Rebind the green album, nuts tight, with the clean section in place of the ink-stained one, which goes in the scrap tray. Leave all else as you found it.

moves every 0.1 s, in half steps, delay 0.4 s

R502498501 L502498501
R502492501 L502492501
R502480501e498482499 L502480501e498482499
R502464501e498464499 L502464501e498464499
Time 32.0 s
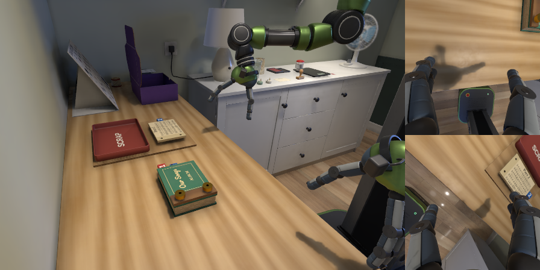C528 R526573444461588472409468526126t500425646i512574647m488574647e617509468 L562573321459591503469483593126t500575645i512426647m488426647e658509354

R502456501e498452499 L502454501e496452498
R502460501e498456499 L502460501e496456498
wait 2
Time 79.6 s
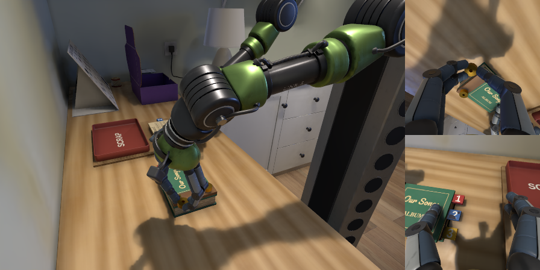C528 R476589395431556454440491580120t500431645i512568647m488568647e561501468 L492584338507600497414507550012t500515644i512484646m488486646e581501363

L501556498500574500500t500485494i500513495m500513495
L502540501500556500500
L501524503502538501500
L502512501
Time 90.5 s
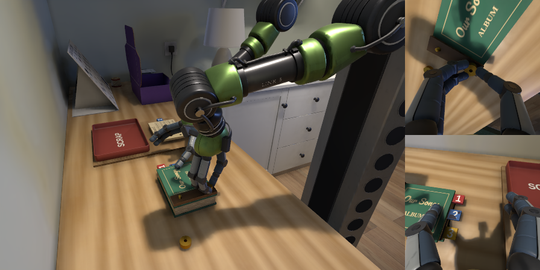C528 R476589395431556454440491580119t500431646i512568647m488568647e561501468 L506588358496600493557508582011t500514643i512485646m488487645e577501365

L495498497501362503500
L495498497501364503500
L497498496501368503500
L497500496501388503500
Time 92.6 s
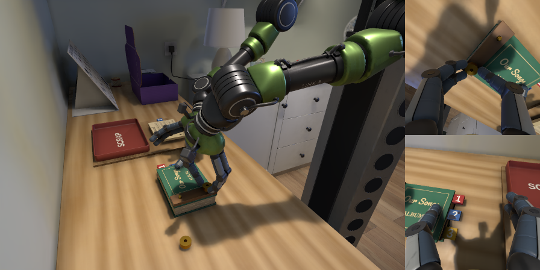C528 R476589395431556454440491580120t500431645i512568647m488568647e561501468 L505587358507600495420509560019t500518644i512482646m488483645e596503369

L504500502501644498500t500503502m500497501
L504500502501644498500t500503501i500499500
L503500499501644498500i500499500
L503498499501646498500
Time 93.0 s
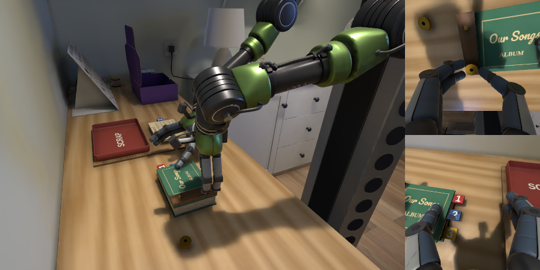C528 R476589395431556454440491580120t500431645i512568647m488568647e561501468 L505587358501600492489508599024t500520644i512479646m488480646e587502367

L504498497501644498500i500499500
L504498497499644497500
L504500497499644497500
L501500498499646497500
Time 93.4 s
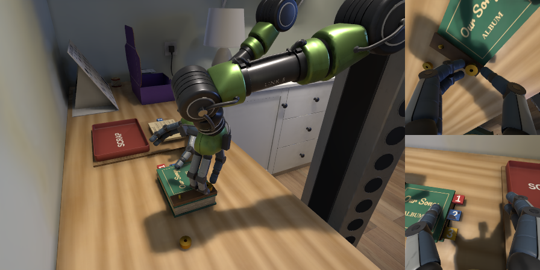C528 R476589395431556454440491579120t500431645i512568647m488568647e561501468 L505587358494600494565509576029t500524645i512478646m488478646e577501365

L501500498499646497500
L499498497499646497500
L499498497498644499500
L499498497500644500500
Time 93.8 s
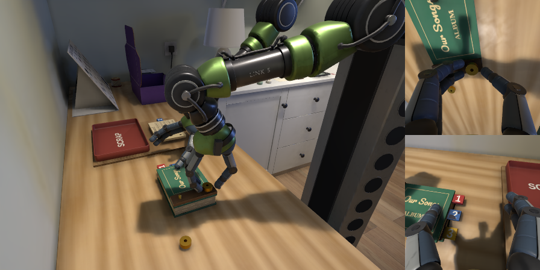C528 R476589395431556454440491579120t500431645i512568647m488568647e561501468 L506587357492600499600508505029t500524645i512477646m488478646e573500367

L499500497500646500500
L499500497498646499500
L499500497497646501500
L498500499497644501500
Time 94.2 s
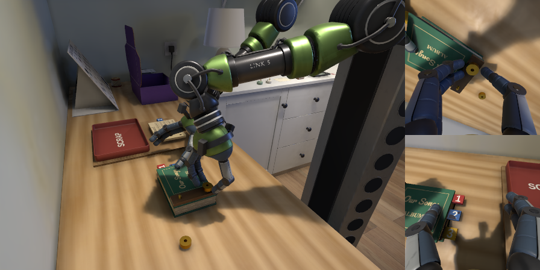C528 R476589395431556454440491579120t500431645i512568647m488568647e561501468 L505586357494600505571508430029t500524645i512477646m488478646e576501369

L500500500499644502500
L499500502499644502500
L497500501499634502500
L497502501499608502500
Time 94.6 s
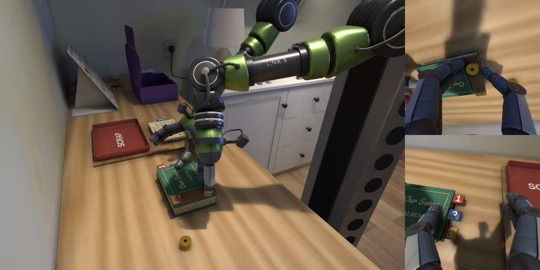C528 R476589395431556454440491580120t500431645i512568647m488568647e561501468 L505587357500600508497508400029t500524645i512477646m488478646e585502370

L496502498498576504500
L496502498499542502500
hold
hold
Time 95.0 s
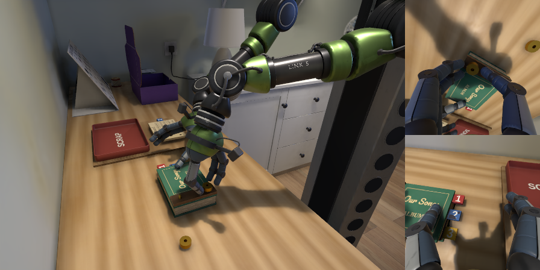C528 R476589395431556454440491580120t500431645i512568647m488568647e561501468 L505587357506600506428509432029t500524645i512477646m488478646e595503370

hold
hold
L502502501499498502500t500497500i500503500m500503500
L504502500t500489500i500511500m500510500
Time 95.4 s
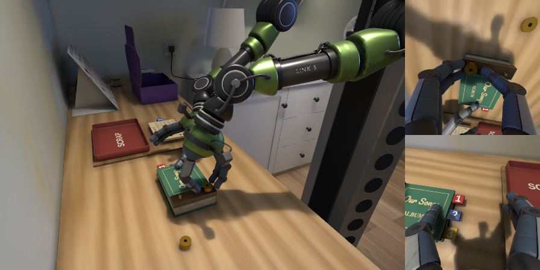C528 R476589395431556454440491580120t500431645i512568647m488568647e561501468 L504587357507600504413508452029t500524645i512477646m488478646e597503370

L504502500499496502500t500496499i500503499m500503499
L503502499500492500500t500498500i500502500m500502500
L500500500500480500500t500501500i500505500m500504500
L500500500500462500500t500492498i500506499m500505499
Rt500504502 L503500499500428500500t500485495i500511497m500511497
